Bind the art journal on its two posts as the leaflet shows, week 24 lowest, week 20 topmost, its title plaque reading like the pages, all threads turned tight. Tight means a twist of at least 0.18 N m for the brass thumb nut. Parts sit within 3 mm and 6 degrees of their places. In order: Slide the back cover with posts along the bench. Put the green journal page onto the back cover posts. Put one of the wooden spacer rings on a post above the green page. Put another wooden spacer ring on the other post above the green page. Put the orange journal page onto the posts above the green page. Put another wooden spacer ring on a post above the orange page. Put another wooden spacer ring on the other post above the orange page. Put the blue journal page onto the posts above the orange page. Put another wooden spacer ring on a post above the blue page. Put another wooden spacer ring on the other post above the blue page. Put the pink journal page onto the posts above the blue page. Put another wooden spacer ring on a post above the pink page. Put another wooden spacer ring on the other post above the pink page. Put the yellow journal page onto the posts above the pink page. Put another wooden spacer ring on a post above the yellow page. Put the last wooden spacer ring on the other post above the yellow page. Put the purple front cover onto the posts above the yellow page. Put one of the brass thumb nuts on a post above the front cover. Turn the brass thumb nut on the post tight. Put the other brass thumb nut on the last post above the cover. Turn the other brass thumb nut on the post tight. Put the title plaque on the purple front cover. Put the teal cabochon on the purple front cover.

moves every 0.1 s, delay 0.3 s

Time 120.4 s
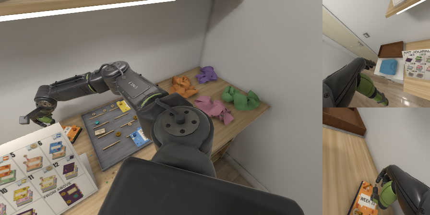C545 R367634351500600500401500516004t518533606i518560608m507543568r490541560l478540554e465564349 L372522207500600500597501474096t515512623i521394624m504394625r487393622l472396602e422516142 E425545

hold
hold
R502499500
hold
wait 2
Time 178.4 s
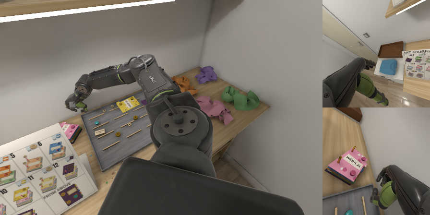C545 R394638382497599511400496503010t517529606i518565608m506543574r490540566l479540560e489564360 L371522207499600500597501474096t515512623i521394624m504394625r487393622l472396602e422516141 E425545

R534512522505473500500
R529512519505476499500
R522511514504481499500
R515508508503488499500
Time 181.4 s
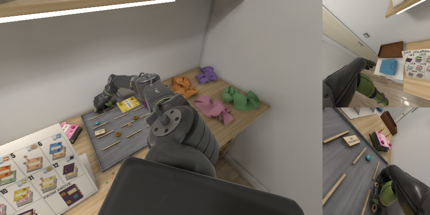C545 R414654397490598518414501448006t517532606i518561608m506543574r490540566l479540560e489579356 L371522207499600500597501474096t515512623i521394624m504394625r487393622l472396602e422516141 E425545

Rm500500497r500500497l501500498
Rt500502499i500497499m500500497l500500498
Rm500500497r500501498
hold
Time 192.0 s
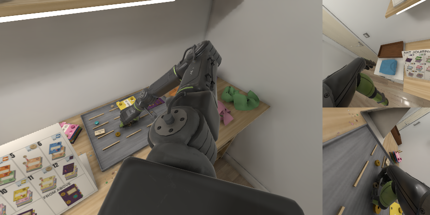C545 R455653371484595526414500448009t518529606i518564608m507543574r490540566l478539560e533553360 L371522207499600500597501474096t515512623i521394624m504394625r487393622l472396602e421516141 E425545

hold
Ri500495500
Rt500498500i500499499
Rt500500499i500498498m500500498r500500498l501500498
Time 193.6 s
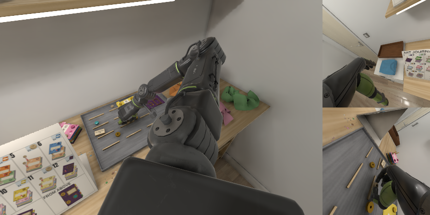C545 R452644371484595526415500448005t518532606i518561608m507544568r490541560l479540554e535548359 L371522207499600500597501474096t515512623i521394624m504394625r487393622l472396602e421516141 E425545

R440487486499504500500
R437488485499505500500e458528508
R436488485499505500500
R436488485499506501500
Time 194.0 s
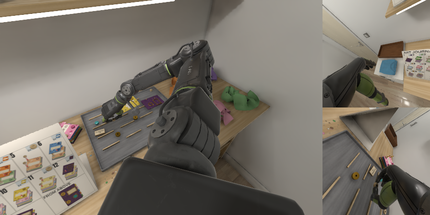C545 R431637366486596526413500450005t518532606i518561609m507544568r490541560l479540554e525555362 L371522207499600500597501474096t515512623i521394624m504394625r487393622l472396602e421516142 E425545

R438491484499508500500
R437492484499509500500
R436494485498509500500
R439498485498510499500
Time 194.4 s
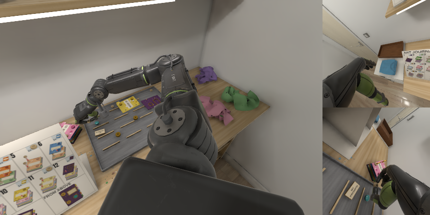C545 R404633359488596525409500459005t518532606i518561609m507544568r490541560l479540554e503566362 L371522207499600500597501474096t515512623i521394624m504394625r487393622l472396602e421516141 E425545

R443500486499510499500
R452501488499509500500
R464502491499508500500e461503479
R478502494500505500500
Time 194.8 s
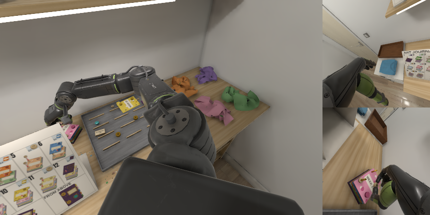C545 R378633353494597523404500472005t518532606i518561609m507544568r490541560l479540554e478573355 L371522207499600500597501474096t515512623i521394624m504394625r487393622l472396602e422516141 E425545

R488501497500503501500
R496501499
hold
hold
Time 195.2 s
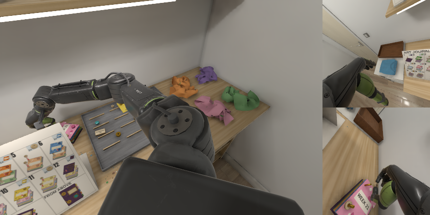C545 R366633350496597522402500480005t518532606i518561609m507544568r490541560l479540554e467573348 L372522207499600500597501474096t515512623i521394624m504394625r487393622l472396602e422516141 E425545

hold
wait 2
R501499500
hold
hold
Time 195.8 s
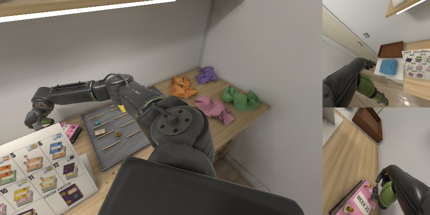C545 R366634350495597522402500480005t518532606i518561609m507544568r490541560l479540554e466573348 L372522207500600500597501474096t515512623i521394624m504394625r487393622l472396602e422516141 E425545

R501499499
hold
Rt500501500i501496498l500500501
hold
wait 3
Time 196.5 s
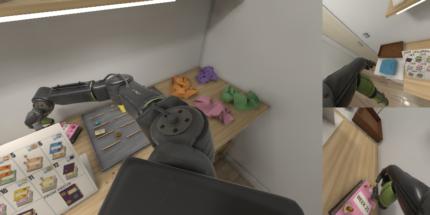C545 R366634350495597522402500480005t518532606i518560609m507544568r490541560l478540555e466574348 L372522207499600500597501474096t515512623i521394624m504394625r487393622l472396602e422516141 E425545

R503500497504500501500
R504502494508500501500
R504503494509500501500
R503502496507500501500
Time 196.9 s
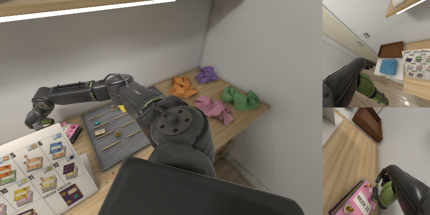C545 R366634350495597523402500480005t518532607i518560608m507544568r490541560l478540555e467574348 L372522207499600500597501474096t515512623i521394624m504394625r487393622l472396602e422516141 E425545

R503502498
R502502499
R501503499
R501502499
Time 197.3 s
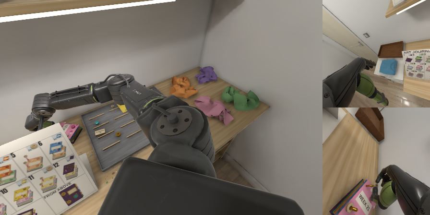C545 R367635349494594533402500480005t518532607i518560608m507544568r490541560l478540555e468574348 L372522207499600500597501474096t515512623i521394624m504394625r487393622l472396602e422516141 E425545

R501502500
R501501500
hold
hold
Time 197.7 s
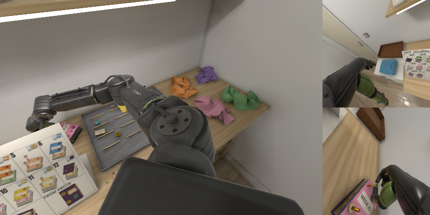C545 R367637349494594533402500480005t518532607i518560608m507544568r490541560l478540555e468575348 L371522207500600500597501474096t515512623i521394624m504394625r487393622l472396602e422516141 E425545

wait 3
R501500500494500499500
R501503501487500498500
R500505501483500497500
R501508501483500497500
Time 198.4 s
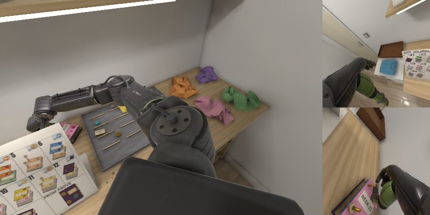C545 R367637349494594532402501480005t518532607i518560608m507544568r490541560l478540555e467575348 L372522207499600500597501474096t515512623i521394624m504394625r487393622l472396602e422516141 E425545

R501511502483500497500
R501514501485500497500
R501511500490500498500
R501506500i500498499
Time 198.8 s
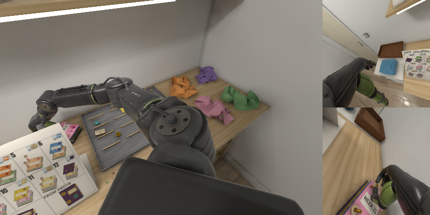C545 R367641348498600509402500480005t518532607i518560608m507544568r490541560l478540555e464578345 L371522207499600500597501474096t515512623i521394624m504394625r487393622l472396602e422516141 E425545

R501501499t500501500i500499500
Rt500499500i500501500
Rt500496500i500503500
Ri500504499
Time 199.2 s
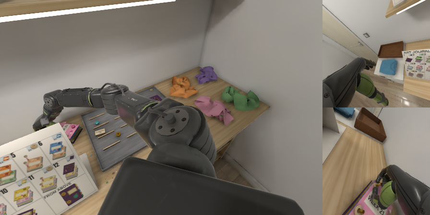C545 R367645348501600496402500480005t518532607i518560608m507544568r490541560l478540555e462580342 L372522207500600500597501474096t515512623i521394624m504394625r487393622l472396602e422516141 E425545

R501499500i500503500
Rt499500500i500502500m500500503r500500502l500500502
Rt500501500m500500505l501499503
hold
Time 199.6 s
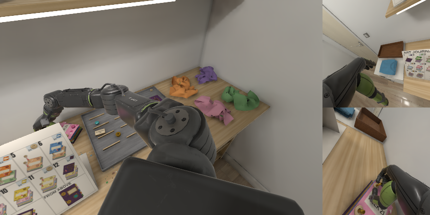C545 R367645348501600497402501480010t518528607i518563608m507544568r490541560l478540555e462580342 L372522207499600500597501474096t515512623i521394624m504394625r487393622l472396602e422516141 E425545

Rm500500503r500500502l501499503
Rm500500502r500500502l500500502
R501496499r500500502
R501486499r500500502
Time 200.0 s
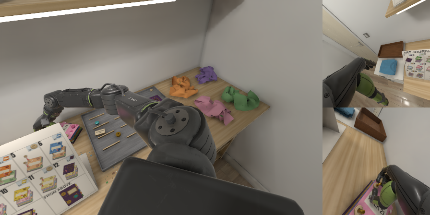C545 R367645348501600497402500480011t518529607i518565608m507544573r490541562l479539558e462580342 L372522207499600500597501474096t515512623i521394624m504394625r487393622l472396602e422516141 E425545

R502474500
R505465502500501500500
R509464505500501500500t499499499i499501499r500499501e511481514
R518473514501502501500
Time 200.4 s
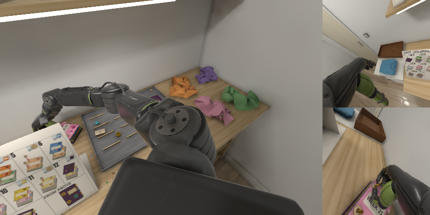C545 R367640348501600497402500480010t518529607i518565608m507544574r490541565l479539560e463578344 L372522207500600500597500474096t515512623i521394624m504394625r487393622l472396602e422516141 E425545

R529486523502503501500
R541499533502503501500
R548507540503504502500
R552511543503504502500
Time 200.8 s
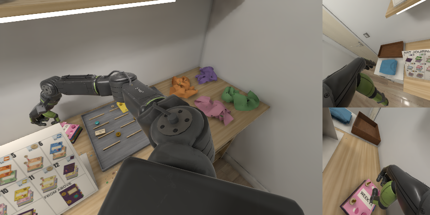C545 R374629355500600499401500483012t517528606i517565607m507544574r490540566l479539560e472572352 L372522207500600500597501474096t515512623i521394624m504394625r487393622l472396602e422516141 E425545

R552511542503504502500
R551511542503504502500
R550510542503504502500
R551511542503504502500
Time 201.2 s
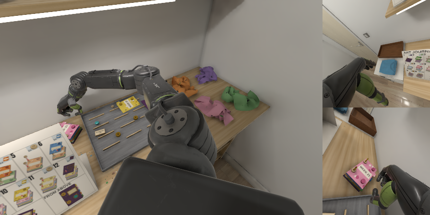C545 R395634373497600503401497489012t517528606i517566607m507544574r490540566l479539560e492572359 L371522207499600500597501474096t515512623i521394624m504394625r487393622l472396602e422516141 E425545

R551511542503505502500
R549510541503505502500
R546508539502504502500
R539507532502503502500
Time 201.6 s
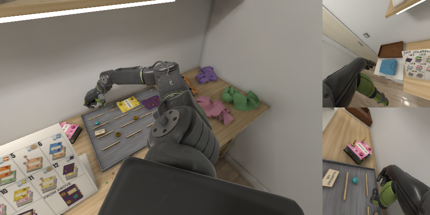C545 R416639392494600508400494495012t517528606i517566607m507544574r490540566l479539560e509569362 L371522207499600500597501474096t515512623i521394624m504394625r487393622l472396602e421516141 E425545

R530506525502502502500
R520504516502502501500
R511502508
R505500502
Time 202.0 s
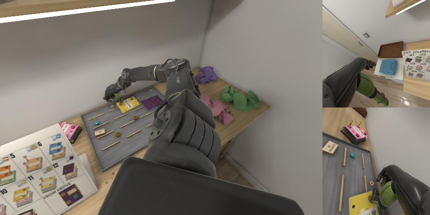C545 R432643407491599511400491500012t517528606i517566607m507544574r490540566l479539560e516567362 L371522207499600500597501474096t515512623i521394624m504394625r487393622l472396602e421516141 E425545

hold
hold
hold
hold
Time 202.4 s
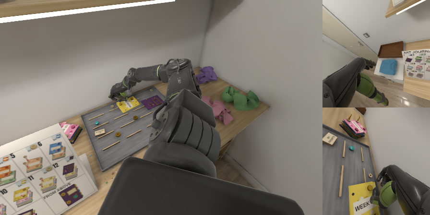C545 R435644409491599512400491501012t517528606i517566607m507544574r490540566l479539560e517567362 L371522207499600500597501474096t515512623i521394624m504394625r487393622l472396602e421516141 E425545

hold
R500498498
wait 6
R501505498e497502500
R501511498e494505500
R501514498
R501513498500500500500
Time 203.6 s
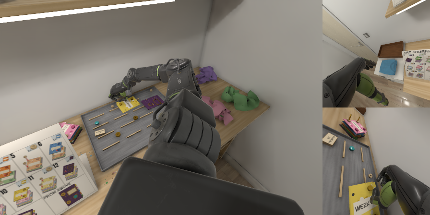C545 R435644409491599512400491501012t517528606i517566607m507544574r490540566l479539560e516567362 L371522207499600500597501474096t515512623i521394624m504394625r487393622l472396602e421516141 E425545

R501510499
R500506499
R501503499
R501500499500500500500
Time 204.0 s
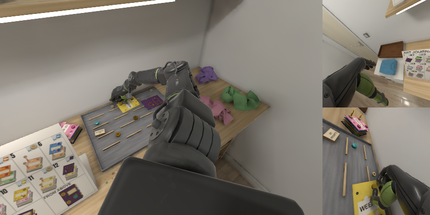C545 R436650409491599512400491501012t517528606i517566607m507544574r490540566l479539560e514570361 L371522207499600500597501474096t515512623i521394624m504394625r487393622l472396602e421516141 E425545

R501499499
hold
hold
Rt501504500i501496500
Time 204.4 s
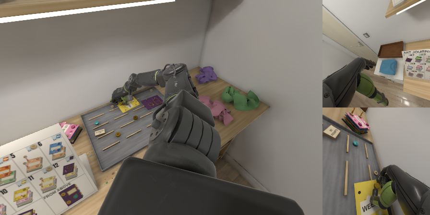C545 R435652409491599512400491501012t517528606i517566607m507544574r490540566l479539560e514571361 L371522207499600500597501474096t515512623i521394624m504394625r487393622l472396602e421516141 E425545

hold
Ri500496500
Rt500503500i500496500
Rt500498500i499500500
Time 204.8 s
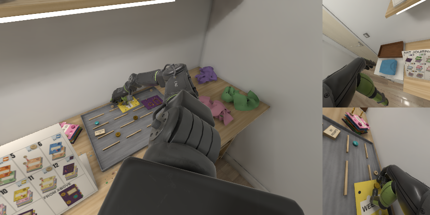C545 R435652409491599512400491501009t517530606i518564607m507544574r490540566l479539560e514571361 L371522207499600500597501474096t515512623i521394624m504394625r487393622l472396602e421516141 E425545

Rt500499499i500498499m500500499r500500499l500500499
Rm500500497r500500497l500500498
Rt500502499l500500497
Rt500502500i500498500m500500497r500500497
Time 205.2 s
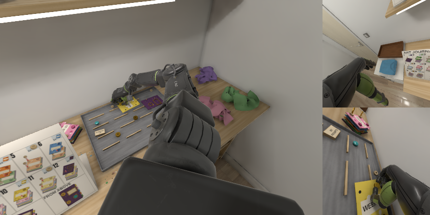C545 R435652409491599512400491501007t518531606i518562608m507544574r490540566l479539560e514571361 L371522207499600500597501474096t515512623i521394624m504394625r487393622l472396602e421516141 E425545

Rm500500497r500501498l501501498
hold
Rt500502500i501497499r500501498l500500499
Rl500500499
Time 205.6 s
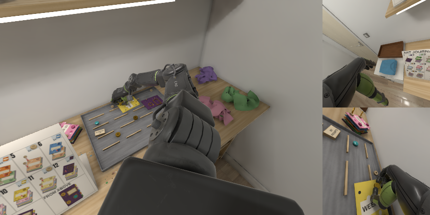C545 R435652409491599512400491501006t518532606i518561608m507544570r490540563l478540557e514571361 L371522207499600500597501474096t515512623i521394624m504394625r487393622l472396602e421516141 E425545

R500497499t500503499i501496498
R501491499t501506498i501493497m500500499
R501484498t501509496i502490495m500500497r499501498l500501498
R501478499
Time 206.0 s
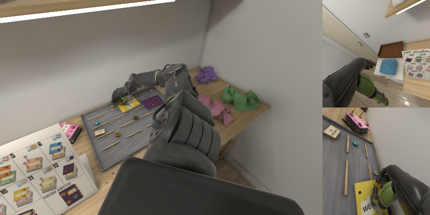C545 R435652409492599512400491501006t518532606i518561608m507544569r490541561l479540555e514571361 L371522207499600500597501474096t515512623i521394624m504394625r487393622l472396602e421516141 E425545

R499475498500501500500t500507497i501493497m500500497r500501497l500501498
R494475494499503500500t500505498i500495498m500500497l500501498
R486477489498505500500m500501498r500501498
R475480482497509500500
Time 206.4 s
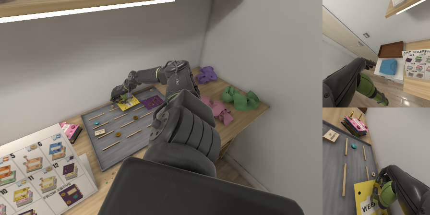C545 R435645409492599512400491501005t518532607i520560608m507544566r490542559l478541553e517566362 L371522207499600500597501474096t515512623i521394624m504394625r487393622l472396602e421516141 E425545

R465483475497513500500
R460485471496515500500
R459486471496516500500t500506497i500494497
R457488471496517499500i501493496
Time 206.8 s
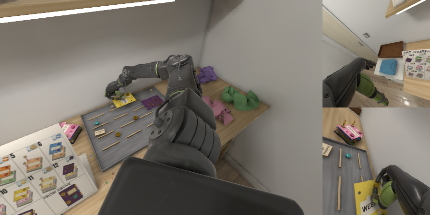C545 R427637403493599509401492512006t518532607i519560608m507545563r490543557l478542552e515564362 L371522207499600500597501474096t515512623i521394624m504394625r487393622l472396602e421516141 E425545

R455490469497518499500i501494497m500500499l500500499
R454493469497519500500t500505497e460512495
R454496469497518500500t501506497e454511492
R455498469497518499500t500505497i500495497
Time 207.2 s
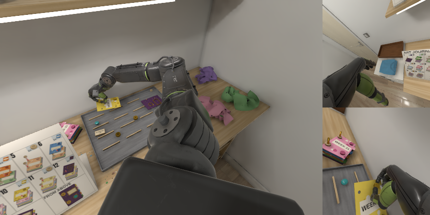C545 R409632390496600505406495535006t518532607i518560608m507545563r490543557l478542552e504568362 L371522207499600500597501474096t515512623i521394624m504394625r487393622l472396602e421516141 E425545

R456500469497517498500
R462502474497515499500m500500501
R470503478498512499500t500506497i501493497
R480504485499508499500t500504498i501495498
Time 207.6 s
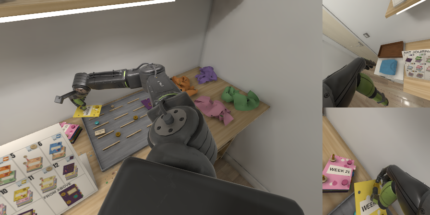C545 R390631377498600501419498559006t518532607i518560608m507545563r490543556l478542551e484573357 L371522207499600500597501474096t515512623i521394624m504394625r487393622l472396602e422516141 E425545

R488503490500505500500
R496501496
R500500498l501500501
R501499499
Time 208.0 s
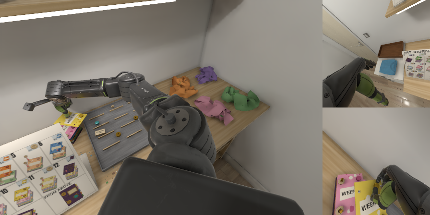C545 R378633369500600498429502571006t518532607i518560608m507545563r490543556l478542551e473575351 L372522207500600500597501474096t515512623i521394624m504394625r487393622l472396602e422516141 E425545

hold
hold
hold
hold
